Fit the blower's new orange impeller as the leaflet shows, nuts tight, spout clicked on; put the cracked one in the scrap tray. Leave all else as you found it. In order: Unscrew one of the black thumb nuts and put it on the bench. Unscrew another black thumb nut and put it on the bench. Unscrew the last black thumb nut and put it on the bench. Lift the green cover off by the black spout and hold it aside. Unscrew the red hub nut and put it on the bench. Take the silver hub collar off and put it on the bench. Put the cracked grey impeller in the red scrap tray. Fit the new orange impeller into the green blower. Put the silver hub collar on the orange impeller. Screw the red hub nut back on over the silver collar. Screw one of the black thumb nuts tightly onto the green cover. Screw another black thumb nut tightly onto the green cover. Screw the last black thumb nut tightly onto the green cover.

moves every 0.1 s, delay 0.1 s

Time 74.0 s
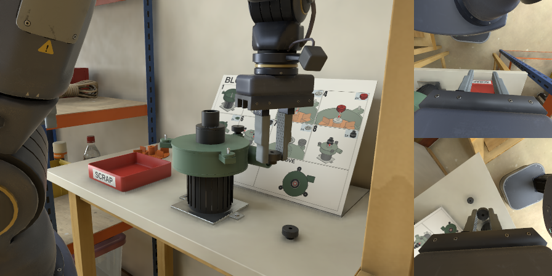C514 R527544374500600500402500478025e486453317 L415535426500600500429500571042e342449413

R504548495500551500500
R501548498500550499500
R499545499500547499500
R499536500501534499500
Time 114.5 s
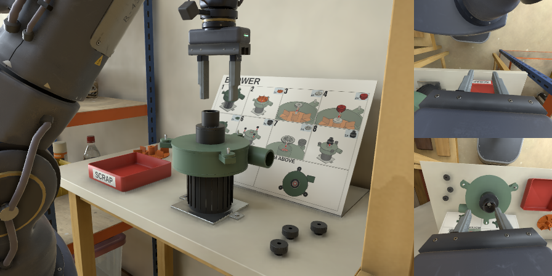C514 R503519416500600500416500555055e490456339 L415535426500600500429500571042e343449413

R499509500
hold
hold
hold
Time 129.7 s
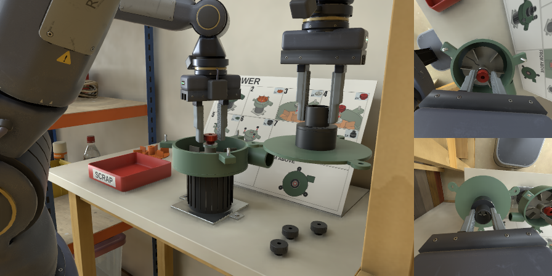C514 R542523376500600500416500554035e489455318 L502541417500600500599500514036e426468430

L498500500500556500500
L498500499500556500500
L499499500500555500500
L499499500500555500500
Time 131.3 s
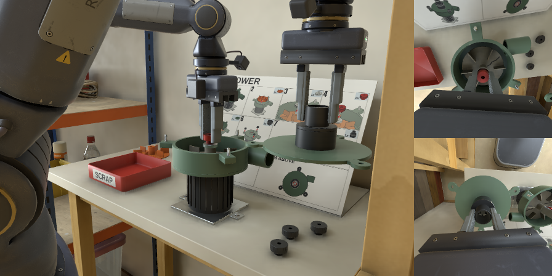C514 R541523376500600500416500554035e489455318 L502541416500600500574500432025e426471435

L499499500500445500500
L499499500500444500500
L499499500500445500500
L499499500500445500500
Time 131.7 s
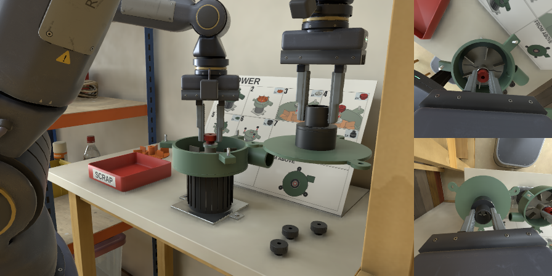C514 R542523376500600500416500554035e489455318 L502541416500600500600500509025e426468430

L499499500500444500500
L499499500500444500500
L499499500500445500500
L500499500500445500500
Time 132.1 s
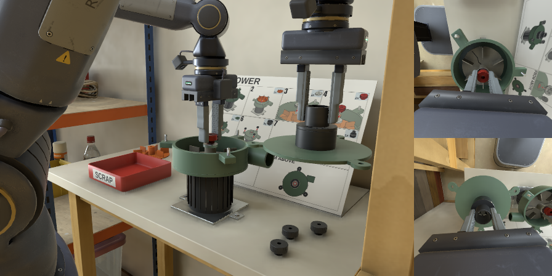C514 R542523376500600500416500554035e489455318 L502541416500600500558500581025e425465424

L500499500500445500500
L500499500500445500500
L500499500500444500500
L500499501500444499500
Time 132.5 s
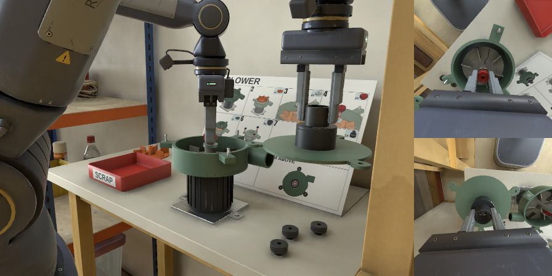C514 R541523376500600500416500554035e490455318 L502541416500600500478500598025e426463418

L500499501500444499500
L500499501500445500500
L500500501500444500500
L500500501501443499500
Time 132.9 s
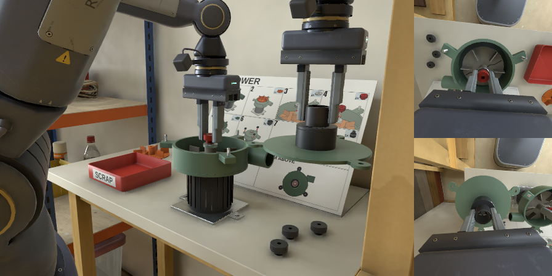C514 R541523376500600500416500554035e490455318 L502541416500600499413500549025e426462412

L499500501501444500500
L499500501501445500500
L499500501501444500500
L499500501500445500500
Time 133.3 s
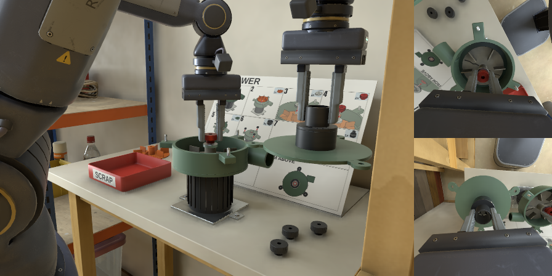C514 R542523376500600500416500554035e490455318 L502541416500600500406500466025e427461405

L499500501500445500500
L499500501501448500511
L499500501501467500500
hold
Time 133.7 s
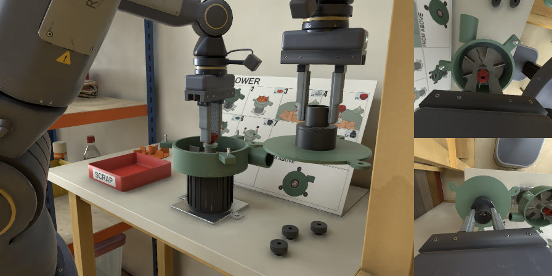C514 R542523376500600500416500554035e490455318 L502541416500600500449500414026e428462400

hold
hold
hold
L498499499500523500500
L498499499500547500500
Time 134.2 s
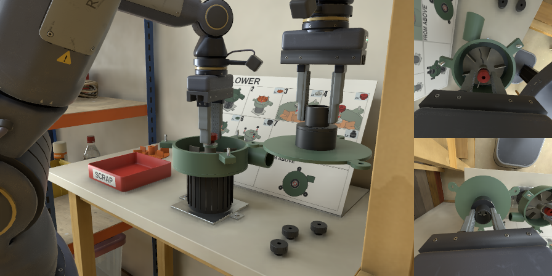C514 R542523376500600500416500554035e489455318 L502541416500600501446500416036e428461401

L498499501500555500500
L498499501500555500500
L499499500500556500500
L499499499500556500500
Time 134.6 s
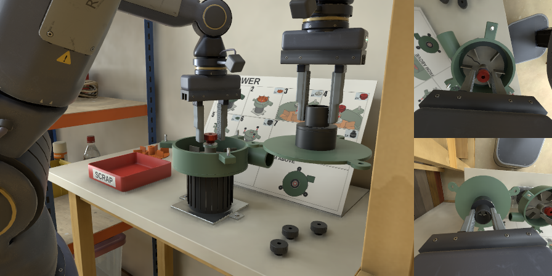C514 R542523376500600500416500554035e489455318 L502541416500600500402500482036e426461407

L498499500500557500500
L498499500500556500500
L499499500500556500500
L499499500500556500500
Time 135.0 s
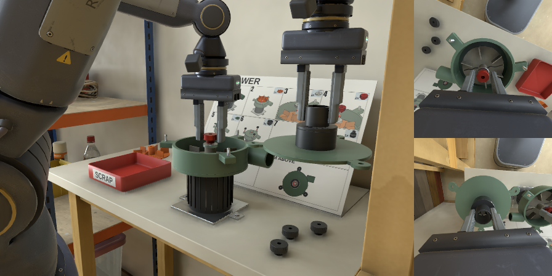C514 R542523376500600500416500554035e489455318 L502541416500600500421500562036e426462414

L498499500500556500500
L498499500500554500500
L498499500500555500500
L499499500500556500500
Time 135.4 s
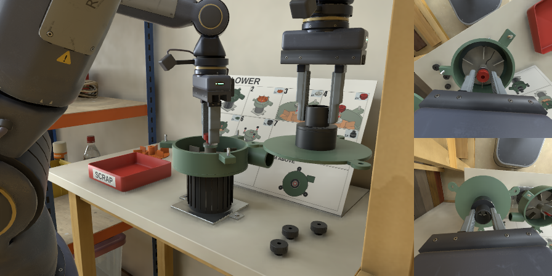C514 R542523376500600500416500554035e489455318 L502541416500600500495500600036e425463421

L499500500500555500500
L499500500500555500500
L498499500501554500500
L498499500501556500500
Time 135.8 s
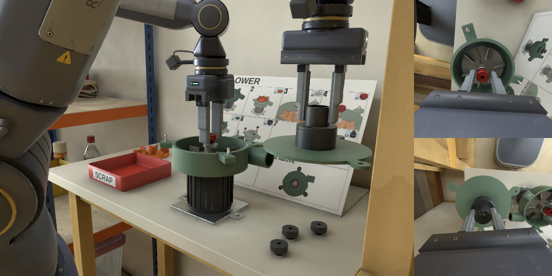C514 R542523376500600500416500554035e489455318 L502541416500600500571500571036e425466426

L498499500500556500500
L499499500500555500500
L499500500500555500500
L499500500500555500500
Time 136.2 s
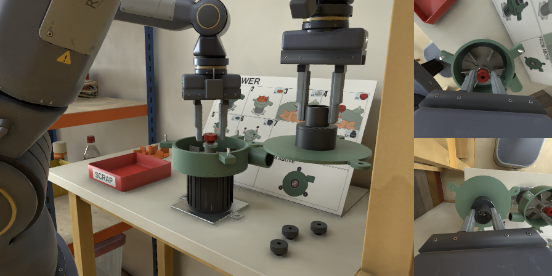C514 R542523376500600500416500554035e489455318 L502541416500600500600500493036e426469431

L498499500500555499500
L498499500500555499500
L498499500500556500500
L499499500500550500464
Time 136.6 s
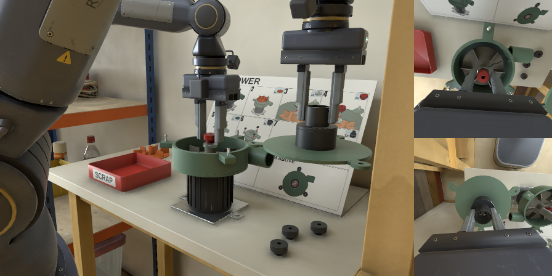C514 R542523376500600500416500554035e489455318 L502541416500600500560500420036e426472436

L499499500500531500500
L499500500500511500500
hold
hold
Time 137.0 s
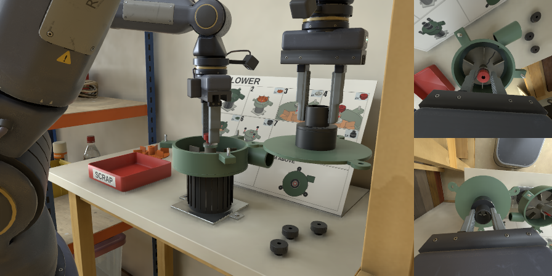C514 R542523376500600500416500554035e489455318 L502541416500600500526500403026e427473437

L498499500
hold
hold
L498499500500476500500
L498499500500453500500
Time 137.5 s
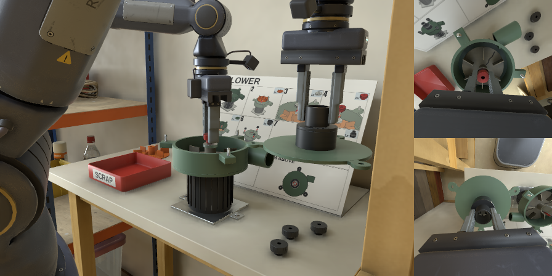C514 R542523376500600500416500554035e489455318 L502541416500600500539500408025e426473437

L498499500500444500500
L498499500500445500500
L498499500500444500500e500495492
L498499500500445500500
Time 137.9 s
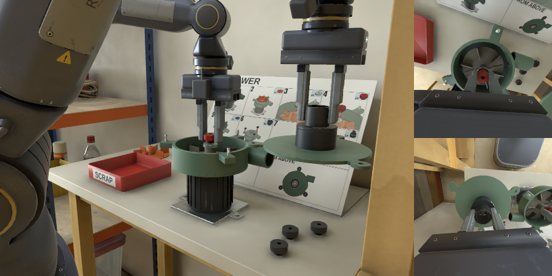C514 R542523376500600500416500554035e489455318 L502541416500600500595500469025e426469432

L499499500500445500500
L499499500500445500500
L499499500500445500500
L499499500500445500500
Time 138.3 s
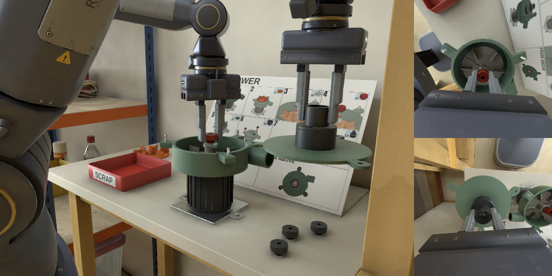C514 R541523376500600500416500554035e489455318 L502541416500600500587500550025e425466427

L499499500500444500500
L499499500500445500500
L499499500500444500500
L499499500500444500500
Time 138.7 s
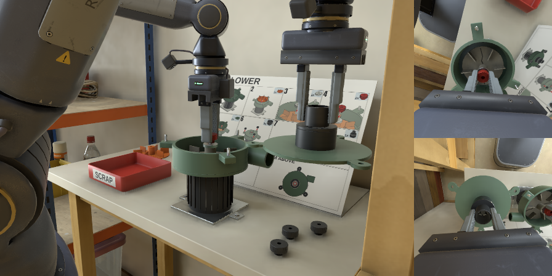C514 R542523376500600500416500554035e489455318 L502541416500600500520500598025e425464421

L499499500500445500500
L500499500500445500500
L500499500500444499500
L499499501500445499500
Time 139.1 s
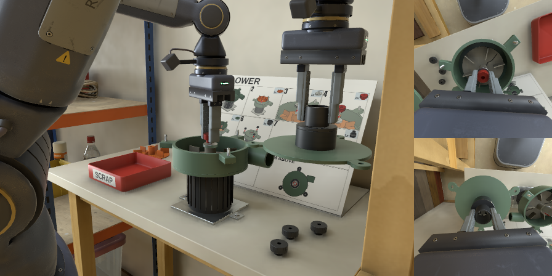C514 R541523376500600500416500554035e489455318 L502541416500600500440500580025e426462415

L499499501500445500500
L499499501500444500500
L499499501500443499500
L499499501500444500500
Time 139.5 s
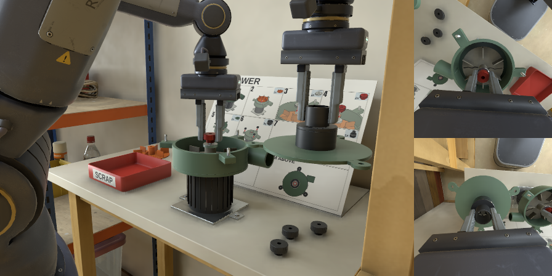C514 R542523376500600500416500554035e489455318 L502541416500600500400500509025e426461409

L499499501500444500500
L499499501501444500500
L498499501501445500500
L498499501500448500511
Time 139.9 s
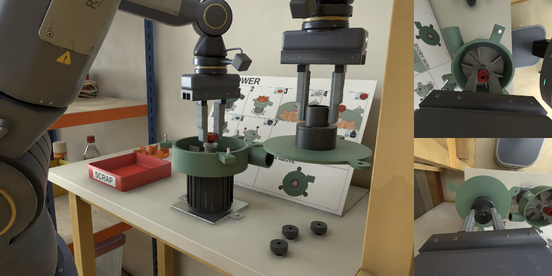C514 R542523376500600500416500554035e489455318 L502541416500600500427500431025e427461402

L498499501500467500500
hold
hold
hold
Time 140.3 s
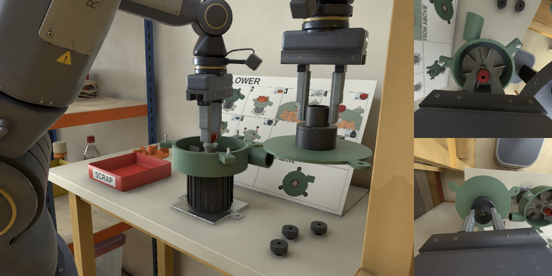C514 R542523376500600500416500554035e489455318 L502540417500600500450500413036e427461400

hold
hold
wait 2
L499500500500523500500
L499500500500547500500
